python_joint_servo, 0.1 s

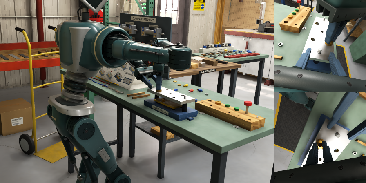R joints 85 73 -84 141 -90 92 -63, 292 -249 111, 1 0 -100, 76 64 0, 13. L joints 70 16 -93 112 -121 29 12, 319 -185 103, 0 -88 -48, -100 1 -1, 50. Torso joints 419. Base. Camera -657 -1355 506, 57 77 -28, 81 -59 3
right.servo_j([1.488, 1.275, -1.466, 2.452, -1.568, 1.603, -1.096])
right.gripper.move(0.013)
left.servo_j([1.228, 0.282, -1.619, 1.953, -2.118, 0.505, 0.210])
left.gripper.move(0.050)
torso.move(0.419)
base.move(0.000, 0.000, 0.000)

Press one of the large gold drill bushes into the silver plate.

right.servo_j([1.536, 1.272, -1.414, 2.429, -1.480, 1.659, -1.111])
left.servo_j([1.231, 0.277, -1.628, 1.945, -2.109, 0.521, 0.211])
torso.move(0.418)
